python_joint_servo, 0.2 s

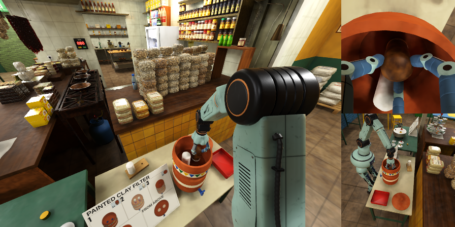R joints 20 18 115 3 41 165, 399 -146 305, 0 0 -100, -99 12 0, 44, tips 0 -32 146, 25 14 146, -24 15 146. Torso joints 300. Base. Camera 52 177 889, 76 -31 -58, -38 -92 0
arm.servo_j([0.344, 0.320, 2.013, 0.049, 0.710, 2.881])
arm.gripper.move(0.044)
arm.move_thumb(0.000, -0.032, 0.146)
arm.move_index(0.025, 0.014, 0.146)
arm.move_middle(-0.024, 0.015, 0.146)
torso.move(0.300)
base.move(0.000, 0.000, 0.000)

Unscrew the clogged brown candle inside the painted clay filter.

arm.servo_j([0.345, 0.321, 2.014, 0.048, 0.708, 2.710])
arm.gripper.move(0.029)
arm.move_thumb(0.000, -0.005, 0.135)
arm.move_index(-0.006, -0.003, 0.127)
arm.move_middle(0.006, -0.004, 0.127)
